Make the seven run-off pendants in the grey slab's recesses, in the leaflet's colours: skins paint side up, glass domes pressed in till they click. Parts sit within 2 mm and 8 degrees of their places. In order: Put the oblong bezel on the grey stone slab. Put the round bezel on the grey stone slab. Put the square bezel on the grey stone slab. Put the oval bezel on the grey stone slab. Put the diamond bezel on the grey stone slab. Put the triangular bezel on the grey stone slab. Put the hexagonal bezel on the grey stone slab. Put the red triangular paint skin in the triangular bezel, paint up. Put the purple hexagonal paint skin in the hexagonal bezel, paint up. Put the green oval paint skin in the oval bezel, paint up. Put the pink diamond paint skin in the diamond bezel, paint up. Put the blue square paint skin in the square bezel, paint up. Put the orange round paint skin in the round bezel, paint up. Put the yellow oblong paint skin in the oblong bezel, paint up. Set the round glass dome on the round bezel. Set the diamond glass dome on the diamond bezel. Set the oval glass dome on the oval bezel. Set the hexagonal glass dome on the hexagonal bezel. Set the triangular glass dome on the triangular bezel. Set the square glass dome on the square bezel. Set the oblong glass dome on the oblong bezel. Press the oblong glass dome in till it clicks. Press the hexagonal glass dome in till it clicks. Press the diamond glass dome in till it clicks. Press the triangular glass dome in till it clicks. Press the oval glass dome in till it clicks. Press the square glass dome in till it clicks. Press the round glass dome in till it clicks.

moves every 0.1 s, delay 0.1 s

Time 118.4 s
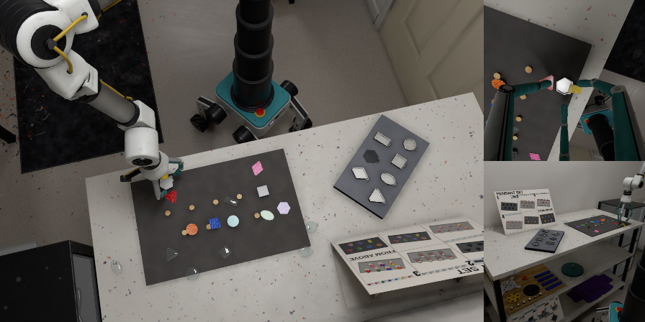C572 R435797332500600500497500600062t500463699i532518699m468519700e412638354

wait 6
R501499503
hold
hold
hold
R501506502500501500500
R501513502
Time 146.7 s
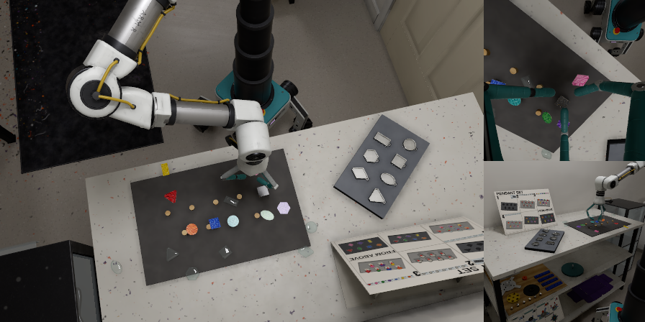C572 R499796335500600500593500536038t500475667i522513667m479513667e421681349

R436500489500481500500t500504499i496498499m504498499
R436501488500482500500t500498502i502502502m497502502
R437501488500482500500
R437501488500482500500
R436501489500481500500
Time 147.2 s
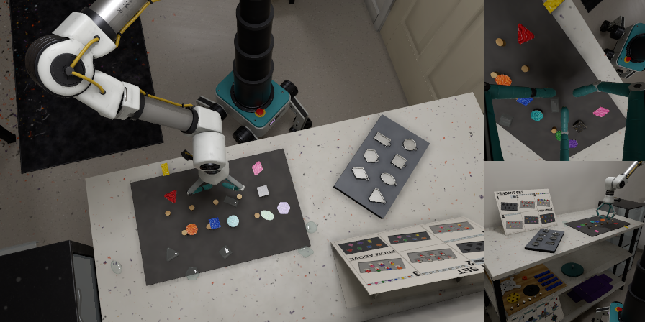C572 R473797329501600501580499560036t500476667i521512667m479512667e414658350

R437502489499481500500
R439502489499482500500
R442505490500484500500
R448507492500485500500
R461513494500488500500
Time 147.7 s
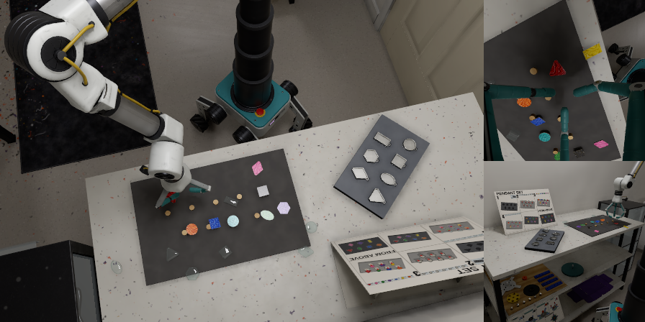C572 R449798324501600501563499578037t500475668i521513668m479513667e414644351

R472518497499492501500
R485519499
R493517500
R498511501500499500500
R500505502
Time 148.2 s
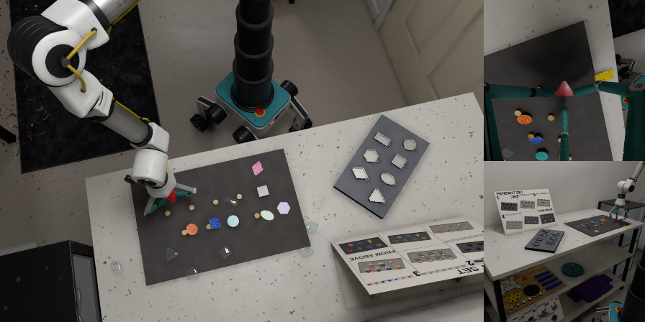C572 R439805322500600500556500583037t500475668i521513668m479513667e414647350

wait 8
R501498503
hold
hold
hold
R501506502
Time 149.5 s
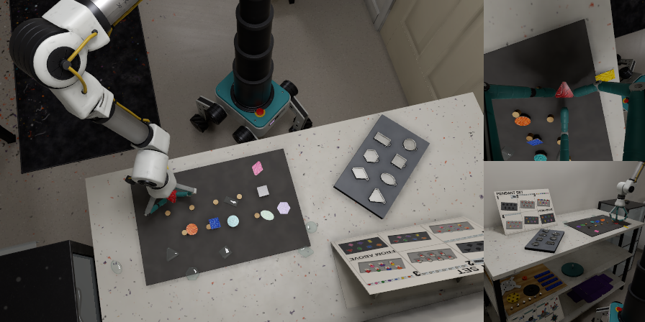C572 R439806322500600501555499583037t500475668i521513668m479513667e414649350

R501513502
R501517502
R500516503
R500512502
R500509503
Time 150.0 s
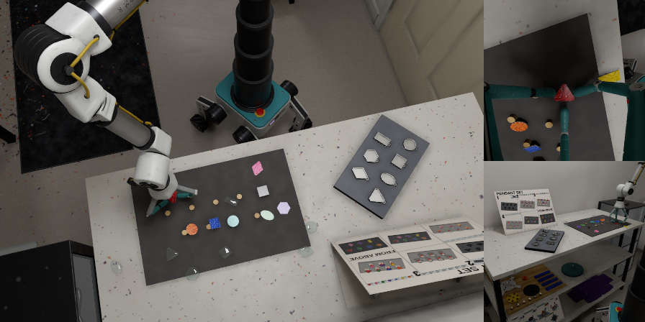C572 R440811322501600501555499583037t500475668i521513668m479513667e414654350

R500505502
hold
hold
hold
Rt500505501i495497500m505497500
Rt500510501i490494500m509494500
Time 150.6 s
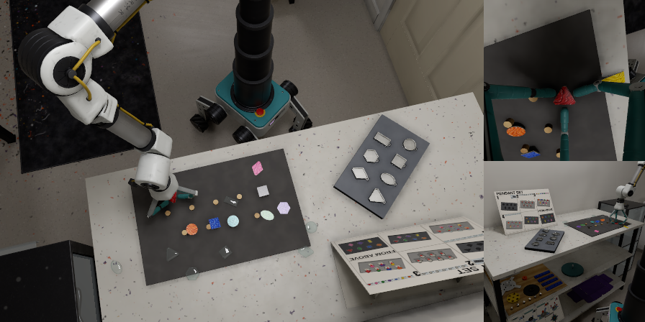C572 R440813322500600500555500584036t500476667i521513668m479513667e413656350

R501501503500501500500t500504501i498498500m503498500
Rt500502499i496498498m504498498
Rt500503498i495497497m505497497
Rt500505498i493496497m506496497
Rm507496497
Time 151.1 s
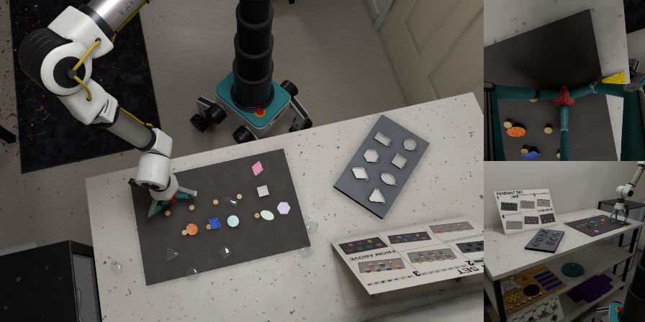C572 R440814322500600500556500583022t500483666i515509667m485509667e413657350

Rt500505498i492496497m508496497
Rt500506498i492495496m508495496
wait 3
R500492503
R503484503
R515477502500498500500
R532476502500497500500
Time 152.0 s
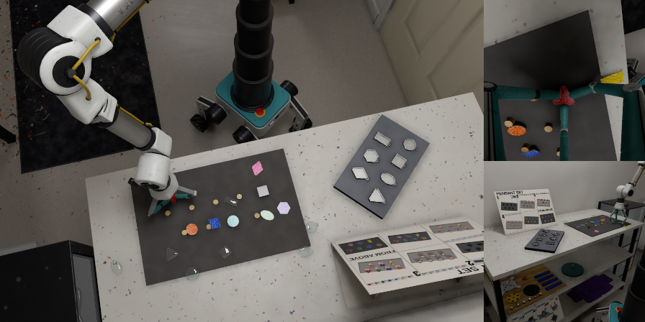C572 R440812322500600500556500583021t500484666i515508667m485508667e413655350

R549481502500495500500
R562487501500495500500
R569491501500494500500
R572493501500494500500
R572494501500494500500
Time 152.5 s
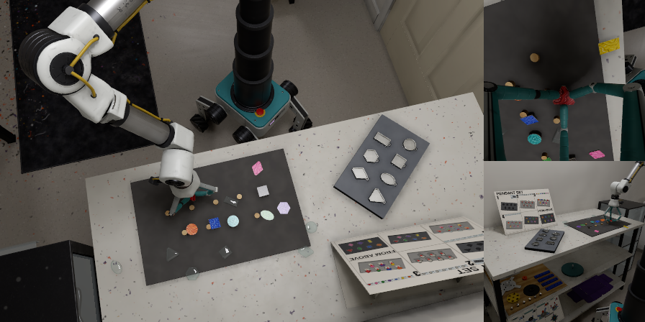C572 R459805322500600500551499586021t500484667i515508667m485508667e414656350

R573494501500494500500
R573495501499493500500e518553497
R573495500499493500500e524553496
R573496500499493500500e530552495
R573496501500494500500
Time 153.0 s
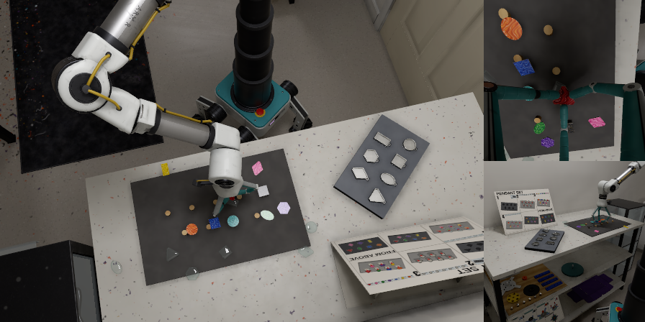C572 R488804322500600500542500591021t500484667i515508667m485508667e419676349

R573497501500494500500
R573497501499494500500
R573497501499494500500
R573497501499494500500t500506497m509496497
R573498501499493500500
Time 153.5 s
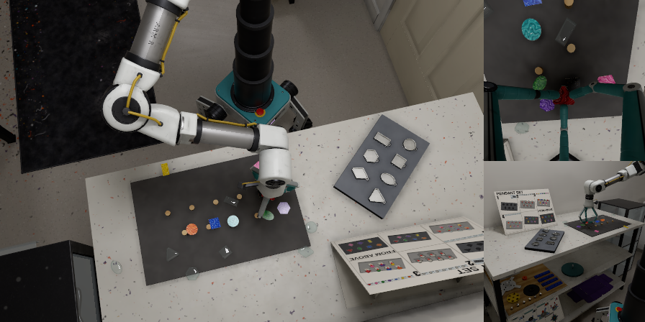C572 R518803322500600500534500594021t500484667i515508667m485508667e436697347

R572499501499493500500
R572499501499493500500
R572499501499494500500
R573499501500494500500
R573499501500494500500
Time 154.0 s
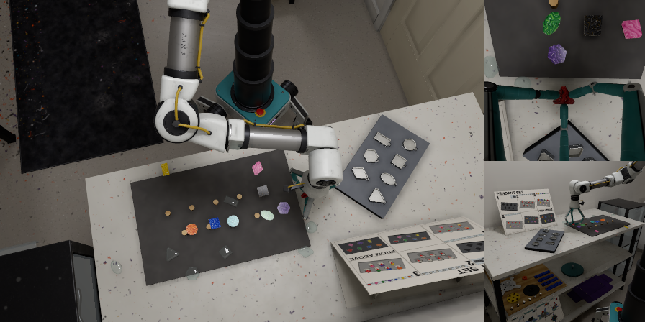C572 R547803322500600500526500597021t500484667i515508667m485508668e461710347

R573499501499494499500
R572500501499494499500
R569501501499494499500
R566501501499494500500
R558501501499494500500t500507496i493496497m509496495
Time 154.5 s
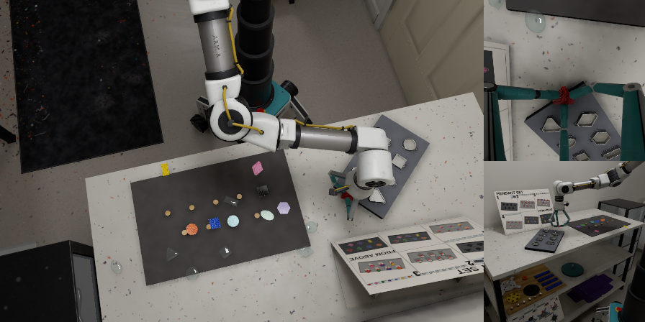C572 R577804322500600501517499599021t500484667i515508667m485508668e491713350

R549501501
R535503501499497499500
R524503501499498499500
R513502501
hold
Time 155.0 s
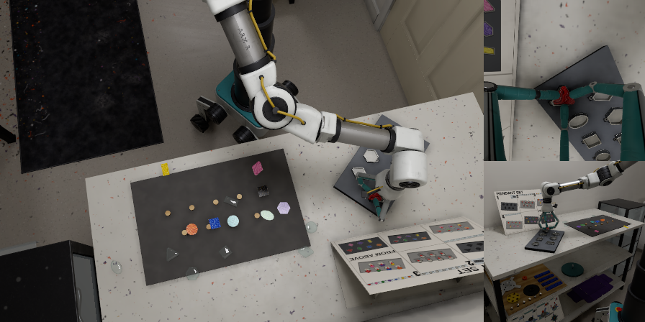C572 R596806322500600500511500599021t500484666i515509667m485509668e513711356

hold
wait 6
R499499501
hold
hold
R499501502500499501500
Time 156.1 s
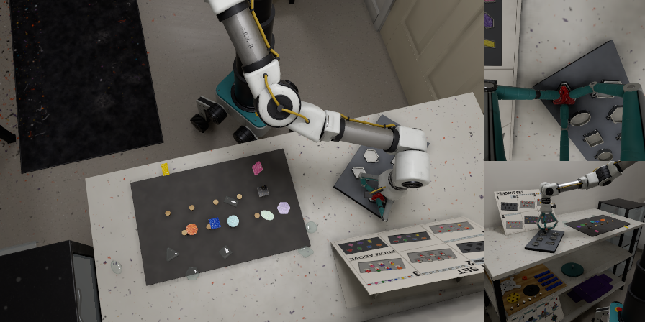C572 R597806322500600500511500599021t500484666i515509667m485509668e514711357

R499503502
R500504502
R500504501500499500500
hold
R500500502
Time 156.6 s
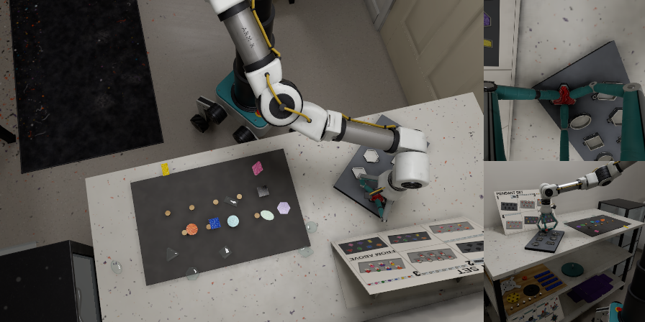C572 R597808322500600500510500600021t500484666i515509667m485509668e516711358

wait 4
R500499502
hold
hold
R500498502t500503499i496498499m505498498
Rt500499500i499500500m501500500
